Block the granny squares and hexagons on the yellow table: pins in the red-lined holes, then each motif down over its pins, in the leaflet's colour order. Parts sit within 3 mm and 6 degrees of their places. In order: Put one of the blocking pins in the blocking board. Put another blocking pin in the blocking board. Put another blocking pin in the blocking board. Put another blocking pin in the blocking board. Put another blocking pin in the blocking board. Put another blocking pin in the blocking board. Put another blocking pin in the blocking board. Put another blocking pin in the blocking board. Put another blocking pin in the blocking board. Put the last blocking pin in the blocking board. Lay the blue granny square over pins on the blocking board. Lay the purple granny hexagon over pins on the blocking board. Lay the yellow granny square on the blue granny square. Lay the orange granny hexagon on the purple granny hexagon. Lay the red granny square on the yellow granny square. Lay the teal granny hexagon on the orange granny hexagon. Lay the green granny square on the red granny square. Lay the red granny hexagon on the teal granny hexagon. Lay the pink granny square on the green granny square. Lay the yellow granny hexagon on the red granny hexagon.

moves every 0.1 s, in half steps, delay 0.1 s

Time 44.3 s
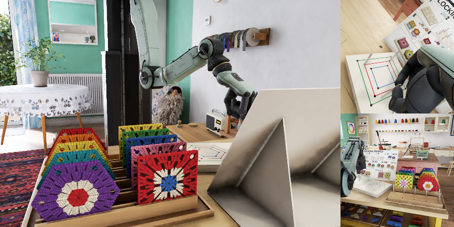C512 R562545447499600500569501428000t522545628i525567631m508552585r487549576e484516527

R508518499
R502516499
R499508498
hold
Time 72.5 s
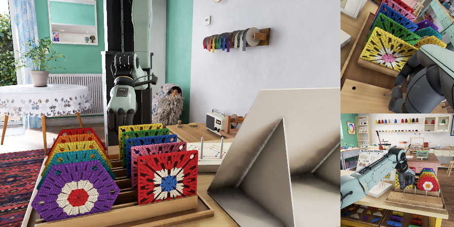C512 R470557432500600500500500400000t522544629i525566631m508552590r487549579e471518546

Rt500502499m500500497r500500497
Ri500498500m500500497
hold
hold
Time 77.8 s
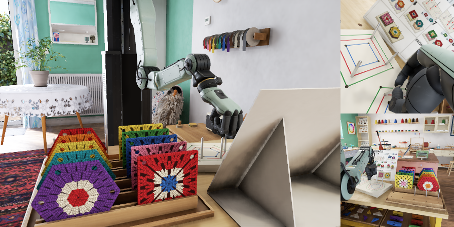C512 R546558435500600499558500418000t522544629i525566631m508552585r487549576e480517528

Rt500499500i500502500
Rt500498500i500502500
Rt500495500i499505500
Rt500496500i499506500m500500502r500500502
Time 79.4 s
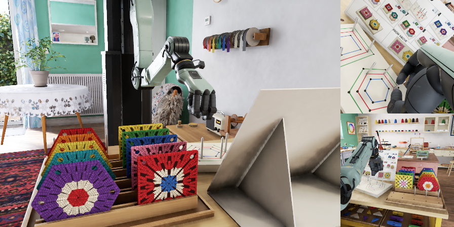C512 R523543440501600499544499410004t522540629i524573630m508552590r487548580e472518539

R376502508503528501500
R381500497501528502500
R383500488500528504500
R384502479501528504500
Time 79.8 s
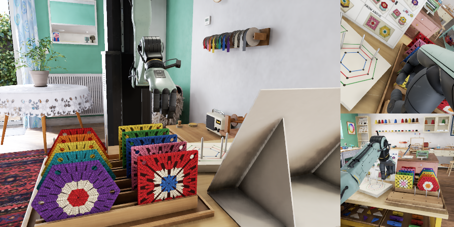C512 R496543442502600500524500403004t522540629i524573630m508552590r487548580e470518549

R388502471501528502500
R395502462501528502500
R401502457500526504500
R410506458500524504500
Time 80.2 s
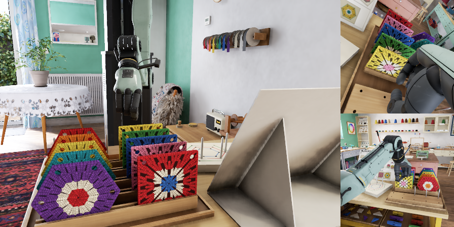C512 R474543437502600500506500400004t522540629i524573630m508552590r487548580e471518545

R428514464501520502500
R449518473501514502500
R469514482499508503500
R486508491499504503500
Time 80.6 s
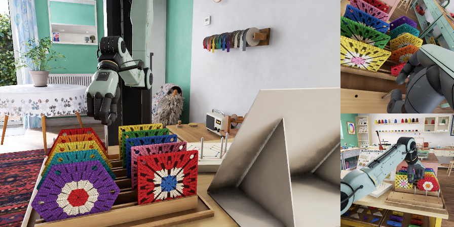C512 R456546429501600501489501401004t522540629i524573630m508552590r487548580e469518538

R495504498
hold
hold
hold
R500504500
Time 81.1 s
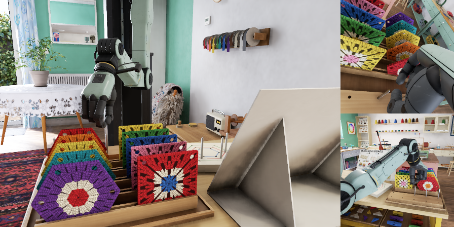C512 R453547427500600500487500401004t522540629i524573630m508552590r487548580e469518537

R500510500
R502524499
R502536499498502501500
R501538497
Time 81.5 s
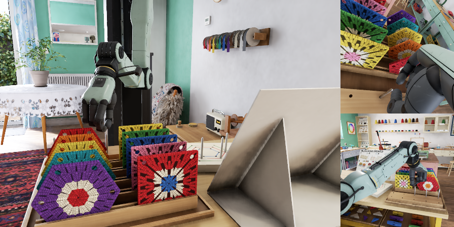C512 R453551427500600500486500401004t522540629i524573630m508552590r487548580e469518538

R501532497
R500522500
R500510500
R500504500
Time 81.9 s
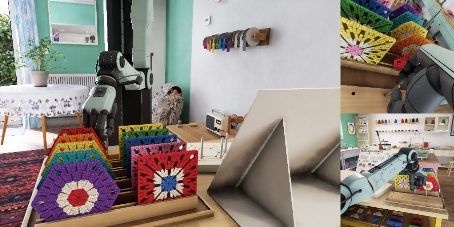C512 R453557427500600500486500401004t522540629i524573630m508552590r487548580e470518540

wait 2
Rt500501500i500499500
Rt500504500i501495500
Rt500504500
Rt500504500i501495500
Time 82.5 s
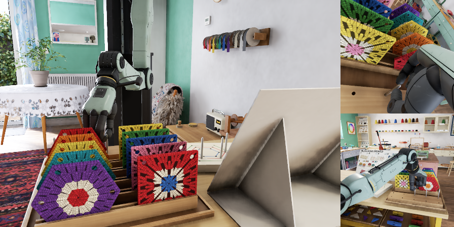C512 R454557427500600499486499401002t523541629i524571630m508552590r487548580e470518540

Rt500503500i500495500
Rt500503500
Rt500500499i500500499
Ri500500499m500500498r500500498
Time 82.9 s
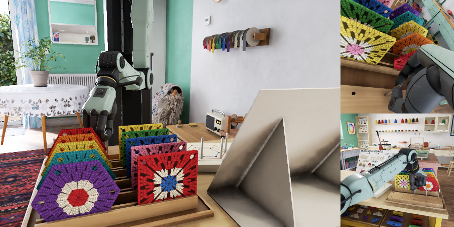C512 R454557427500600499486499401000t522544629i525566631m508552590r487548580e470518540

Rm500500497r500500497
Rt500502500i500498500m500500497
Rm500500497r500500498
hold
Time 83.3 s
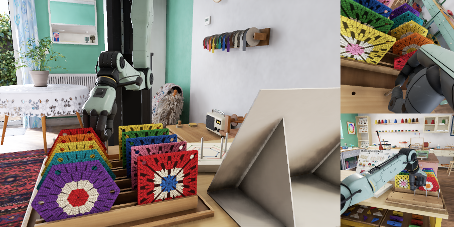C512 R454557427500600499486499401000t522544629i525566631m508552586r487549577e470518540

Rt500501499
R500498500
R500490500
R500476500
R500448500
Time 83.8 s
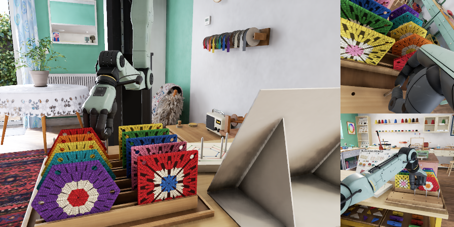C512 R454556427500600500486499401000t522544629i525566631m508552585r487549576e470518540

R502428499
R509432501
R522446502502496499500
R545466504502492499500
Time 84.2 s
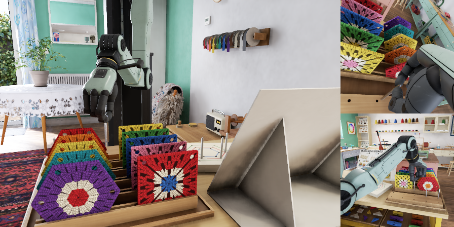C512 R455542427500600499486499401000t522544628i525566631m508552585r487549576e469518536

R568480503500492500500
R589486508500490500500
R607486510502486499500
R613484509502484499500
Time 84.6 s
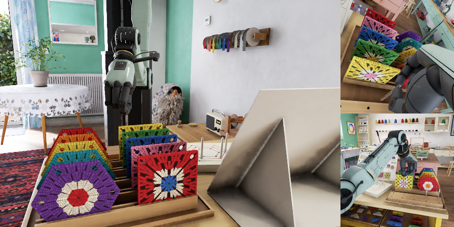C512 R469538428499600499492499400000t522544628i525566631m508552585r487549576e470518536

R618482510501484497500
R620484509501484497500
R616486510499484498500
R604492508499486498500
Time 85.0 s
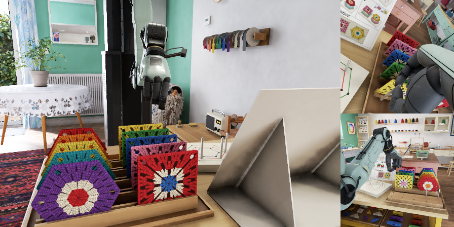C512 R498534430499600500506500400000t522544628i525566631m508552585r487549576e473518534

R589506508501488497500
R564532505501490497500
R537554502501494497500
R518560502
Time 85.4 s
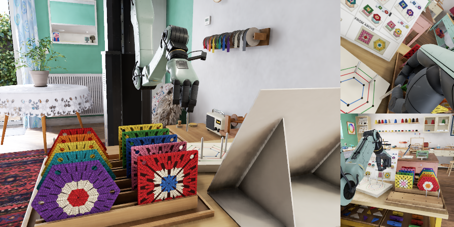C512 R516538432499600500514500401000t522544628i525566631m508552585r487549576e476518532

R504556500
R500538500
R498520501
hold
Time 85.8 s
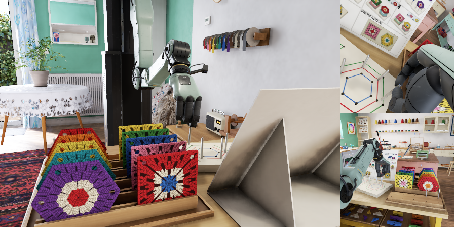C512 R517548432500600500514500401000t522544628i525566631m508552585r487549576e474518535

hold
hold
R502506499
R504510499
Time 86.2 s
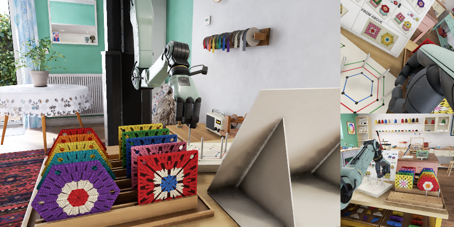C512 R517548432500600500514500401000t522544628i525566631m508552585r487549576e474518536

R504514499
R504516499
R501514497
R498510494
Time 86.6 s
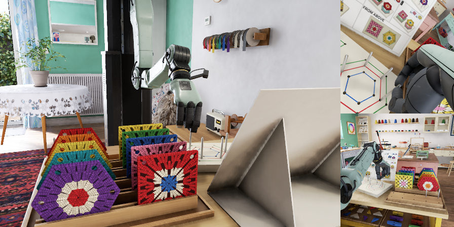C512 R518552432500600500514500401000t522544628i525566631m508552585r487549576e474518536

R498510494
R499510496
R499508498
R498508501
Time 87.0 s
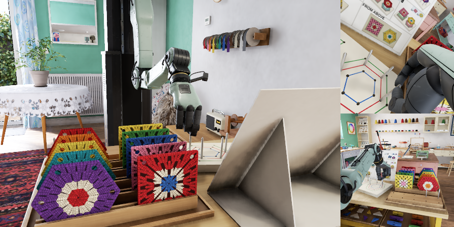C512 R517554431500600500514500401000t522544628i525566631m508552585r487549576e474518536

R500510504
R499510509
R498510512
R498510512
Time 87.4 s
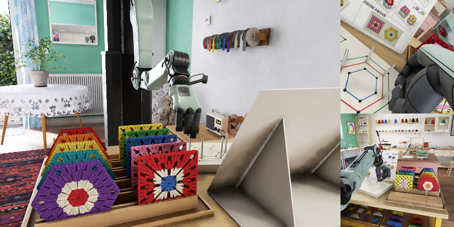C512 R517556432500600500514500401000t522544628i525566631m508552585r487549576e473518537

hold
R501502502
hold
hold
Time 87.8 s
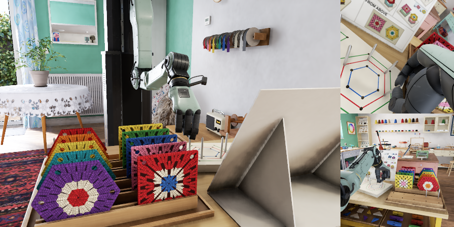C512 R517557433500600500514500401000t522544628i525566631m508552585r487549576e473518539

Rt500501500
R500502500i500499500
Rt500499500i500501500
R500500500
Rt500499500i500501500
Rt500499500i500502500
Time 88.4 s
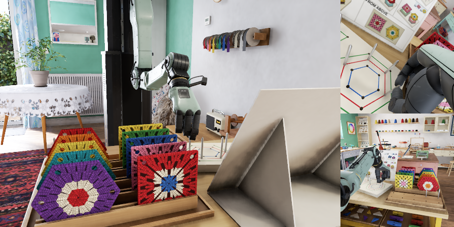C512 R517558433500600500514500401000t522543629i525567631m508552585r487549576e473518539

Rt500497500i499503500
Rt500496500i499506500m500500501r500500501
Rt500497500m500500503r500500502
R500494500t500499500r500500503
R500486500m499500503
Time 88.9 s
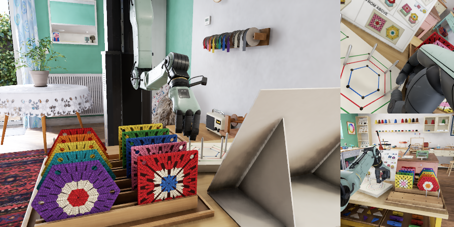C512 R517558433500600500514500401004t522539629i524573631m508552586r487548577e473518539

R496462500
R490430497r500500501
R477416496500502500500
R457422493501506502500
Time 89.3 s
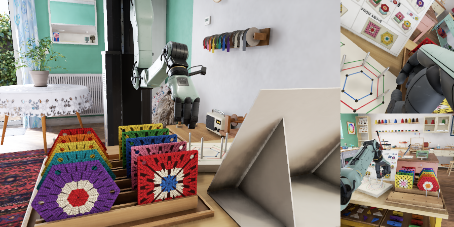C512 R516546433500600499514499401005t522539629i524574631m508552589r487548579e473518537

R434442490501510502500
R411468488502514499500
R395490485502516499500
R386500483501516502500
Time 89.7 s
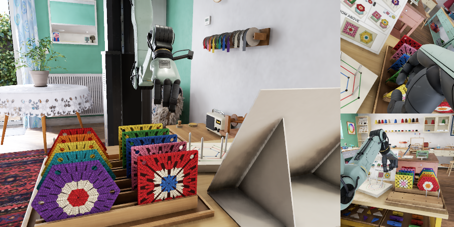C512 R499536431501600500506500400005t522539629i524574631m508552589r487548580e473518534

R383502481501518502500
R384504483501518502500
R382504484499518503500
R381504482499518503500
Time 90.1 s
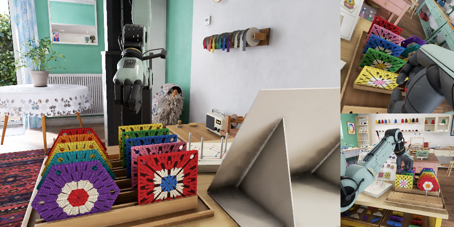C512 R473536427501600500492500400005t522539629i524574631m508552589r487548580e471518534

R383510481501518502500
R390522483499516503500
R404534484499514503500
R422542488499512503500
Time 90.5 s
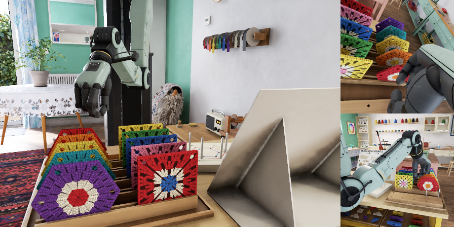C512 R451539423501600500481500402005t522539629i524574631m508552589r487548580e468518530

R445538491499510503500
R468526495
R484514498
R493506498501502502500
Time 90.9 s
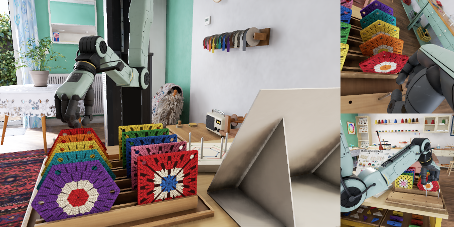C512 R437547421501600500475500403005t522539629i524574631m508552589r487548580e466517529

R500502500
hold
hold
R500504500
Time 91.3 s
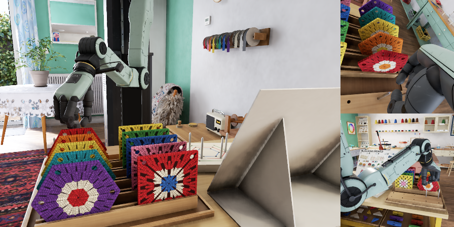C512 R437547421500600500474500403005t522539629i524574631m508552589r487548580e466517529

R500510500
R501524502
R501536502498500501500
R501538502
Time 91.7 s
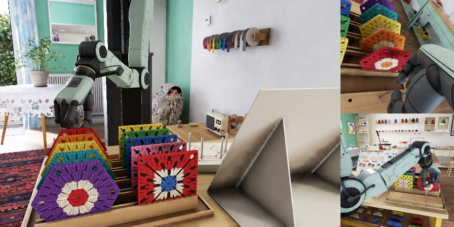C512 R437551421500600500474500403005t522539629i524574631m508552589r487548580e466517530

R501534502
R501522502
R500510500
R500504500
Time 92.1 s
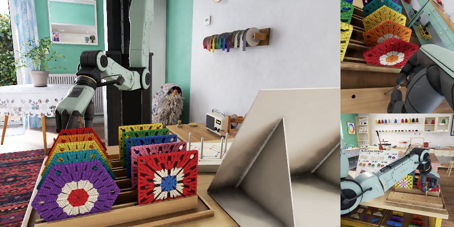C512 R437557422500600500474500403005t522539629i524574631m508552589r487548580e467518532

hold
hold
Rt500503500i500496500
Rt501505500i501494500
Rt500504500
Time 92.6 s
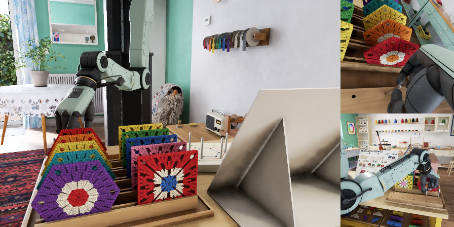C512 R437557422500600500474499403002t522541629i524572631m508552589r487548580e467518532

Rt500503500i501494500
Rt500503500i501494500
Rt500499500i500498500
Rt500500499i500499498m500500499r500500499
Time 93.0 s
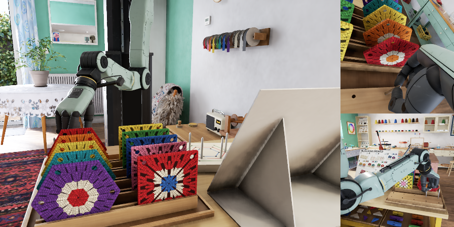C512 R437557422500600499474499403000t522544629i525566632m508552589r487548580e467518532

Rm500500498r500500498
Rt500503499i500497499m500500497r500500497
Ri500498500
Rm500500498r500500498
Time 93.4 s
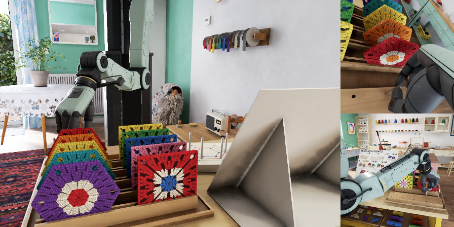C512 R437557422500600500474499403000t522544629i525565631m508552587r487549577e467518532

hold
hold
R500488500
R500470500
R500436500
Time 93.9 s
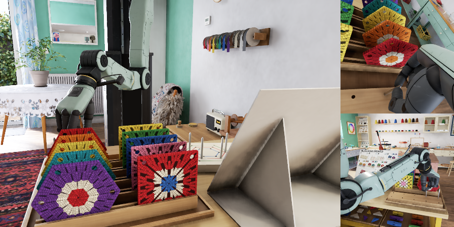C512 R437557422500600500474499403000t522544629i525565631m508552585r487549576e467518532

R503408501500498500500
R514404503
R530418505502496499500
R555450513502492499500
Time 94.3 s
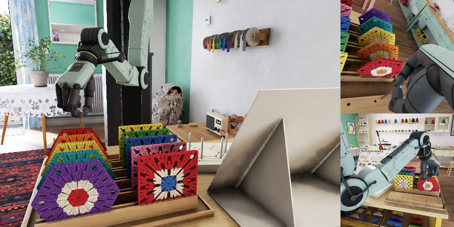C512 R439537422499600499475499403000t522544629i525565631m508552585r487549576e466517528

R581482520502490499500
R605502526502486499500
R621510528500484500500
R626512530500484500500
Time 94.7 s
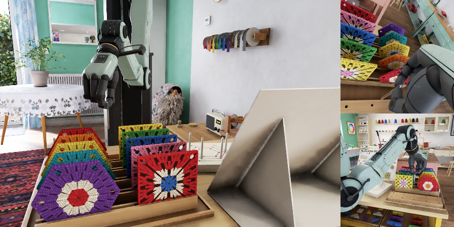C512 R459533427499600499484499401000t522544629i525565631m508552585r487549576e469518531

R628512531501484497500
R629512529501484497500
R630514531501482497500
R630514531501482497500
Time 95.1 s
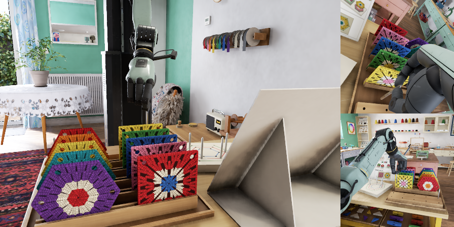C512 R487536434499600499496499400000t522544629i525565631m508552585r487549576e471518539

R630514531501482497500
R628514531501484497500
R626512530501484497500
R618512527501484497500
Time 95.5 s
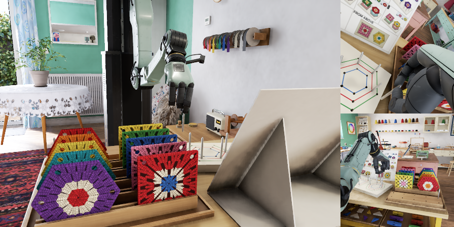C512 R516539441498600499508499400000t522544629i525565631m508552585r487549576e472518540

R601510523501486497500
R576512518501490497500
R549516511501494497500
R526528505501496497500
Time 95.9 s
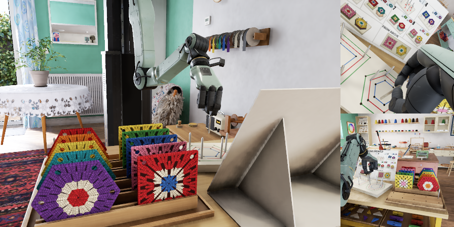C512 R536542445499600499517500402000t522544629i525565631m508552585r487549576e476518536

R511536500
R503530501
R501516502
R500506500
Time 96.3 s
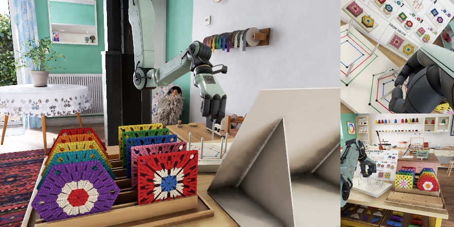C512 R538548446499600500519500402000t522544629i525565631m508552585r487549576e476518537

hold
hold
R500506500
R503510501
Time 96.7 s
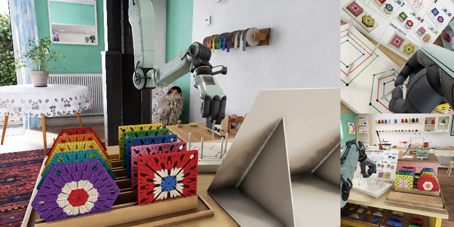C512 R538549446500600500519500402000t522544629i525565631m508552585r487549576e476518537

R503514503
R503516503
R502514499
R499512496
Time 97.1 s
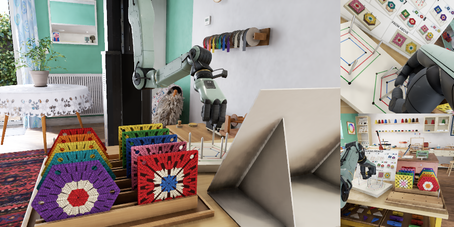C512 R539552446500600500519500402000t522544629i525565631m508552585r487549576e475518538

R496510495
R497508497
R499508498
R500508500
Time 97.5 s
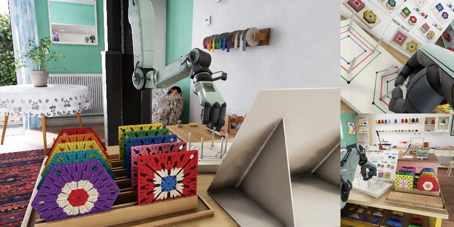C512 R538554445500600500519500402000t522544629i525565631m508552585r487549576e475518538

R499510503
R498512507
R499512509
R499508509
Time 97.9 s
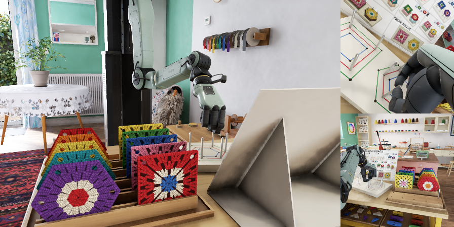C512 R538557446500600500519500402000t522544629i525565631m508552585r487549576e474518539

R500504506
hold
hold
hold
R499502498t500501499i500499499
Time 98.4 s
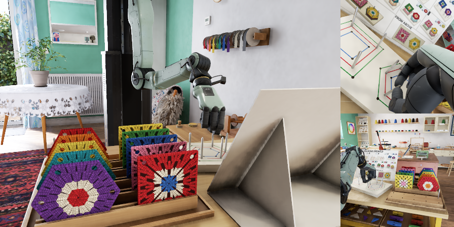C512 R538557447500600500519500402000t522544629i525565631m508552585r487549576e473518540

Rt500499500i500499500
Ri500501500
Rt500499500
Rt500499500i500502500
Rt500498500
